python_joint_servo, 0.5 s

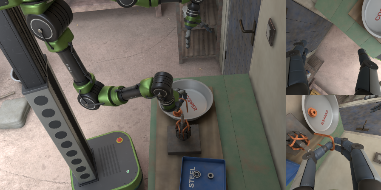R joints 34 2 115 9 -112 -74, 491 -354 272, 57 50 -65, 45 48 76, 1, tips 0 -10 145, 12 9 147, -12 8 147. L joints -13 57 29 18 -106 26, 734 41 255, 27 -6 -96, -94 -25 -24, 126, tips 0 75 145, 12 -74 147, -12 -74 147. Torso joints 780. Base. Camera 226 -1173 1232, 9 69 -72, 95 -26 -14
right.servo_j([0.592, 0.042, 2.006, 0.157, -1.957, -1.291])
right.gripper.move(0.001)
right.move_thumb(0.000, -0.010, 0.145)
right.move_index(0.012, 0.009, 0.147)
right.move_middle(-0.012, 0.008, 0.147)
left.servo_j([-0.221, 0.995, 0.510, 0.308, -1.856, 0.459])
left.gripper.move(0.126)
left.move_thumb(0.000, 0.075, 0.145)
left.move_index(0.012, -0.074, 0.147)
left.move_middle(-0.012, -0.074, 0.147)
torso.move(0.780)
base.move(0.000, 0.000, 0.000)

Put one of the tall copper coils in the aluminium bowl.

right.servo_j([0.127, -0.026, 1.982, -0.013, -1.928, -0.536])
right.gripper.move(0.000)
right.move_thumb(0.000, 0.001, 0.141)
right.move_index(0.012, 0.001, 0.143)
right.move_middle(-0.012, 0.001, 0.143)
left.servo_j([-0.222, 0.997, 0.505, 0.308, -1.853, 0.458])
